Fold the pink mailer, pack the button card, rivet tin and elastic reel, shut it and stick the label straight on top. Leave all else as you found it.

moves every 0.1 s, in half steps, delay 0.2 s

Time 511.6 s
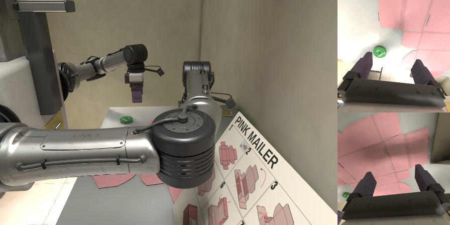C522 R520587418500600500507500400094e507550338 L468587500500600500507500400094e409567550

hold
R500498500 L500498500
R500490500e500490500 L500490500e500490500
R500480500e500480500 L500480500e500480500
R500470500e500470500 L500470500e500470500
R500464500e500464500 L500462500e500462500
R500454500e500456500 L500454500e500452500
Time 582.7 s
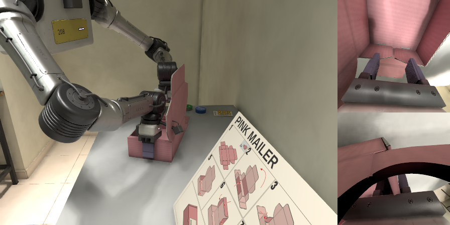C522 R485615433495597477476476406021e448551375 L499602491500600499403500525063e486549572

R497532503
R497534503
hold
hold
hold
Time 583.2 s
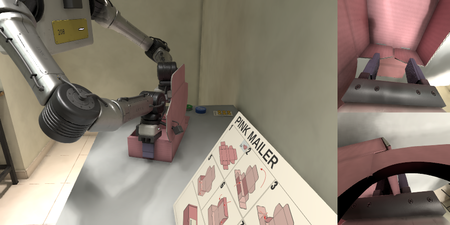C522 R485615433495597477476477406021e448551375 L499602491500600499403500525063e486549572

R496534501494500503510
R494534503494500503507
R493534501
hold
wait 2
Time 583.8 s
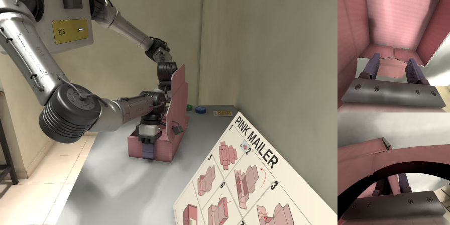C522 R485616433494597477476476406028e448552375 L499602491500600499403500525063e486549572

R493530501
hold
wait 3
R497518506 L503484524501478499487
R500506508 L513460546501456499500
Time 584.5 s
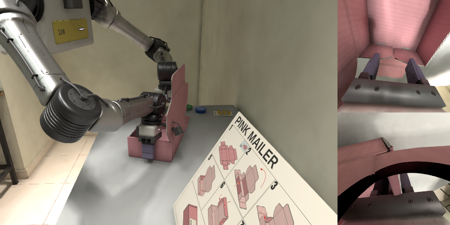C522 R485616433494597476476475406028e448552376 L499602491500600499403500525063e486549572

R501498510 L516462561500440500500
R501494507 L516482564500432500500
R500494503 L513496564501430501500
R500496500501500499500 L513500564500430500500
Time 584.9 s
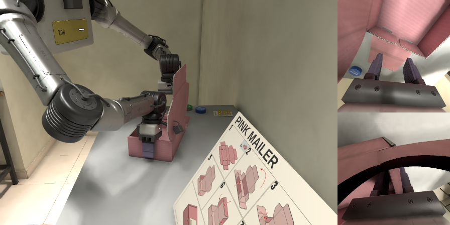C522 R485615434494597475476474406028e449552376 L502595502500600500401500485050e483547582

R501500504514500498500 L516502567500430500500
R503502509527500494480 L517504569500430500500
R501504507533500491500 L516514567500430500500
R503502506533500491500 L517528569500430500500
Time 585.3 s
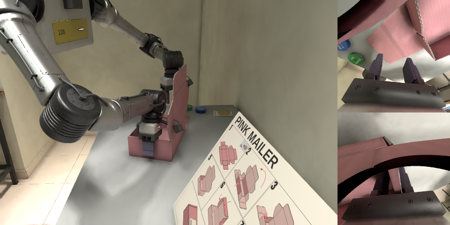C522 R485615435496599485476484404028e447552374 L506595517500600500421500438050e476545592

R500502503520500495500 L516542570500432500500
R501502501 L515548566500440500500
L510532540500464500500
L505512514500486500500
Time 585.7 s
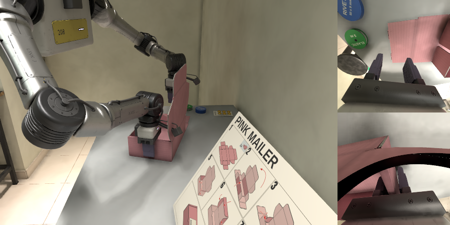C522 R485615436500600500475500403013e442552369 L509603531500600500460500408050e468545600

R499508499
R499514499
R499520499500500500497
R499520499500500500505
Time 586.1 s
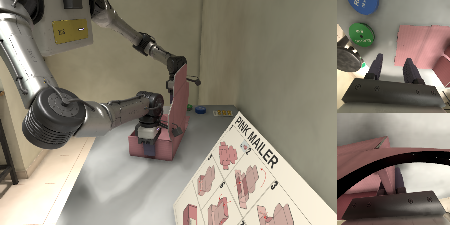C522 R486615436500600500475500403010e442552369 L510604533500600500466500406050e467545601

hold
R497518500
hold
hold
L499500501
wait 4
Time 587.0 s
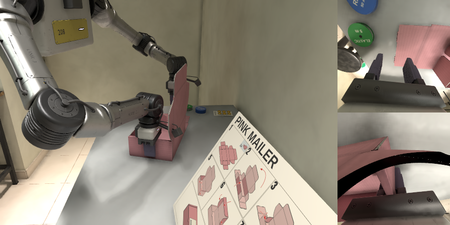C522 R486616436501600500475500403009e441552370 L510604532500600500466500406050e467545601

L498498504
hold
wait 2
L498512513500490500486
L499524525500480500500
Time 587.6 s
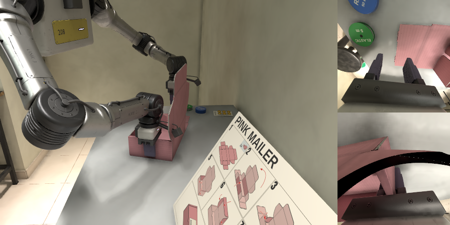C522 R486616436501600500475500403009e441552370 L510604533500600500466500406050e467545601

L502532531500482500500
L505534526
L505536520
L504536516
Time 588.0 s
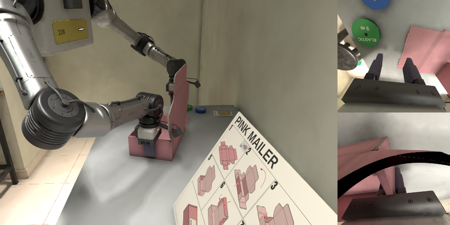C522 R486616436501600500475500403009e441552370 L510610538500600499476499403042e464545603

L501536510e500504494
L498532504
L499522499
L497514497
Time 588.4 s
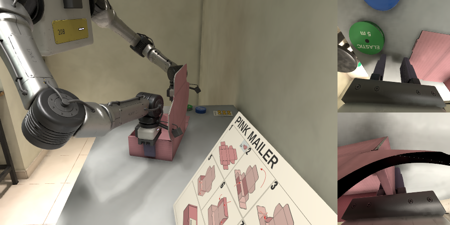C522 R486616436501600500475500403009e441552370 L511617540500600499476499403036e464546602

L497508494
L497504491
L496502487
L495500486
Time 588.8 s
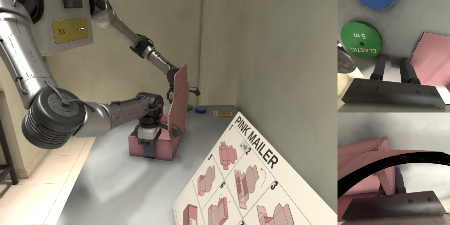C522 R486616436501600500475500403009e441552370 L511619539500600500476500403037e464548601

L495488489
L497472491497500500500
L495460486484500504500
L494458476470500509500
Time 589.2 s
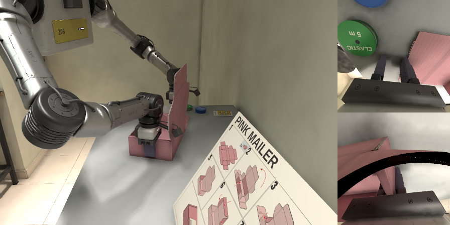C522 R486616436501600500476500403009e441552370 L510617537500600500476500403035e464548601

L493460469463500510500
L491466459462500509516
L493476452467500506500
L492488447479500504500
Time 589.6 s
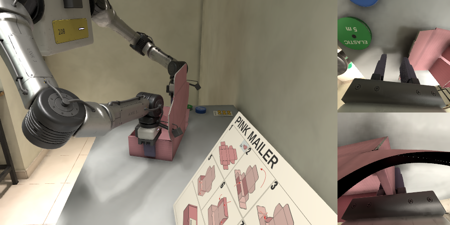C522 R486616436501600500475500403009e441552370 L509608531493596475476474406035e462544605

L489496447501500499500
L487502454524500494500
L492520474536500491500
L496536490538500491500
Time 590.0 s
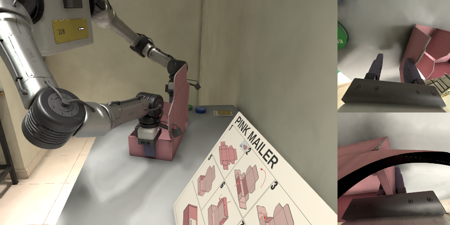C522 R486616436501600500475500403009e441552370 L507607523494597477476477406049e465548600

L500550503531498493500
L501538501520500495500
L500510503510500496500
L496484496
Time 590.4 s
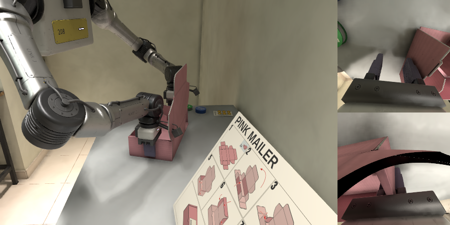C522 R486616436501600500475500403009e441552370 L507615522499600499475499403050e468553592

L493464487
L494458481
L496472484
hold
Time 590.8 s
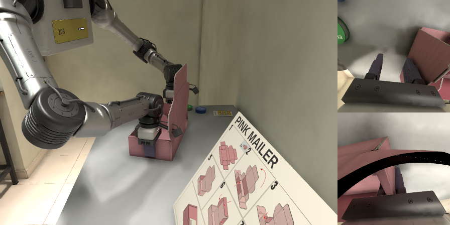C522 R486616436501600500475500403009e441552370 L506608519500600500476500403049e469552592

hold
hold
L494478476
L487458451
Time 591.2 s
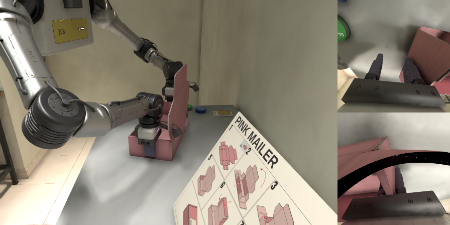C522 R486616436501600500475500403009e441552370 L506607519500600500475500403049e470552591

L484456430e531510454
L481468422
L480484417500500500500
L480500417
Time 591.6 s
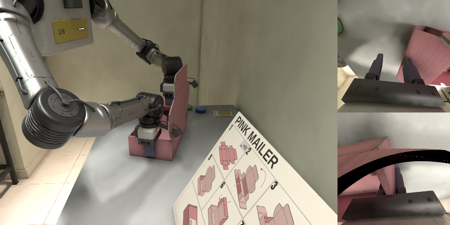C522 R486616436501600500475500403009e441552370 L503599506500600500476500403050e475554583

L484518433
L489530456
L494536479
L495538491
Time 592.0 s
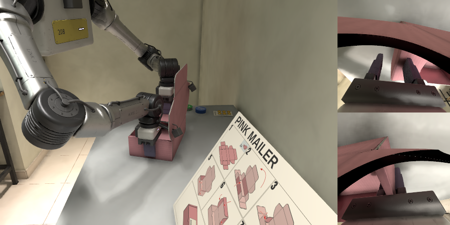C522 R486616436501600500475500403009e441552370 L500601492500600500476500403050e477559571

L497540503
L498544507
L500544511
L501538513503500500468
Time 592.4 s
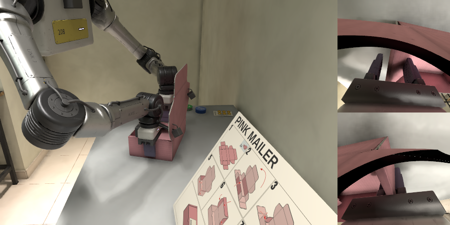C522 R486616436501600500475500403009e441552370 L499610491500600500476500403050e475562570

L501520510514500498500
L501504504526500492500
L501496504531500493500
L502496511531500493500
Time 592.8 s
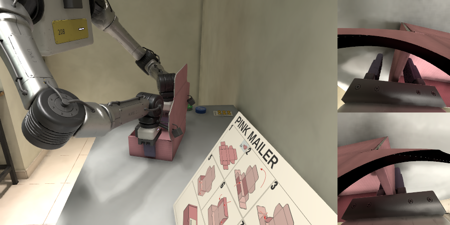C522 R486616436501600500475500403009e441552370 L500613492503600509475509403051e475563567

L502498514523500495500
L501500510511500498500
L501500507
hold
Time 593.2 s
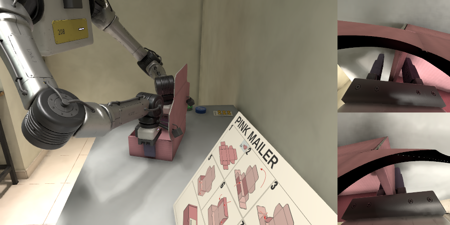C522 R486616436501600500475500403009e441552370 L500613494506597524476525406037e478563562

L502502511
L502506511
L502514511
L501520510e501500501
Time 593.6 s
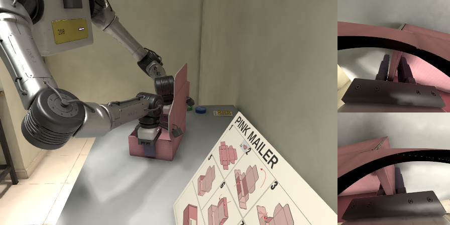C522 R486616436501600501475501403009e441552370 L500613493506597524476524406023e477563562

L501522510
L500526508503500500510
L500526508503500500506
L500528508
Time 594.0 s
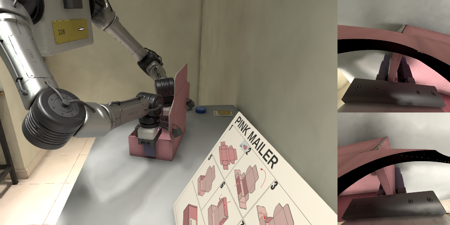C522 R486616436501600500475500403009e442552370 L500615494506597523476524406022e478563562

L498528510
hold
L498524510
hold
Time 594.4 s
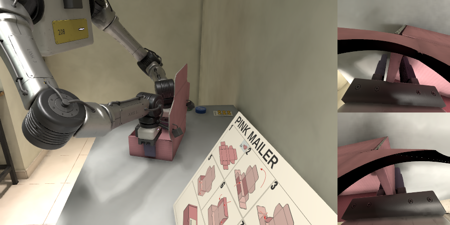C522 R486616436501600500475500403009e441552370 L500616494506597524476525406028e477563562

L497524508
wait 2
R497514503 L497514508
R498510504500500503521 L498504507
R498504507 L498496507
R500500506 L498490507500500500522
R498496504 L498492504
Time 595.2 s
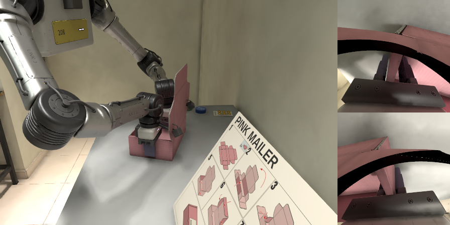C522 R486616437500600500475500403010e442553370 L500615494506597525476526406028e478563562

R499490501500500500535e506490497
R500466497 L499498496496500501500
R501438499 L499494493491500503500
R500412497 L499482493480500505500
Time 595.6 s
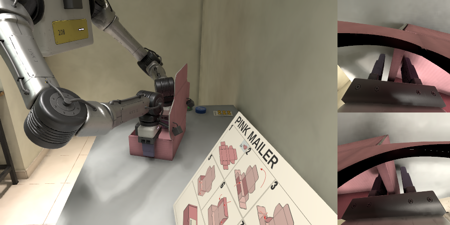C522 R486612437500600500475500403042e443551369 L500614495506597524476525406050e478563563

R496400490 L499464493469500507500
R480422453499498501500 L499430496469500507500
R466456417499496501500e453452426 L500408503476500506530e510472540
R462474398499496501500 L505424534487498504500
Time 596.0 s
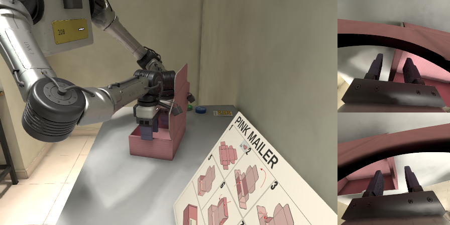C522 R484593433500600500476500403050e443543362 L500605494501600506475506403050e477561569

R471476407500496500500 L513458575496496501500
R483486450 L522484605500494500500
R493496484 L531498616500494500500
L553506607500494500500
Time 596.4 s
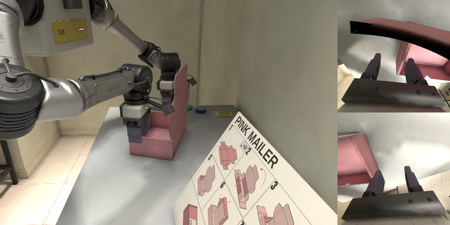C522 R478588415500600500478500402050e431534349 L502594506500600500478500402068e475553584

L573510590501494501500
L593514567501494501500
L604514550500492500500
L615514535
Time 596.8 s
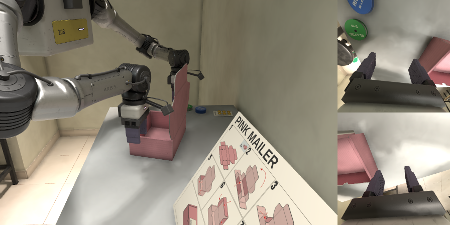C522 R478588415500600500478500402050e431534349 L520596527499600500483500401080e473546595

L617512522501494499500
L620512514501494499500
L618512513500494497500
L610512515500494497500e553484437
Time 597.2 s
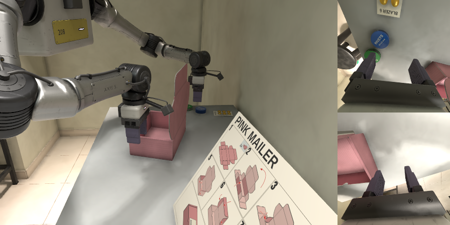C522 R478588415500600500478500402050e431534349 L542599532499600500487500401080e481545586

L596510515501496499500
L558504506
L521502499
hold
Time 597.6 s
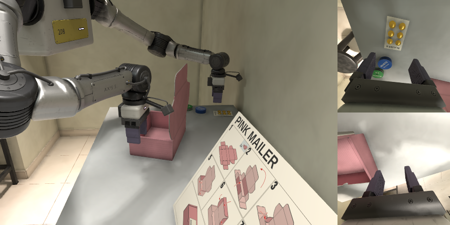C522 R478588415500600500478500402050e431534349 L561600535500600500490500401080e490542574

hold
hold
hold
L500500497
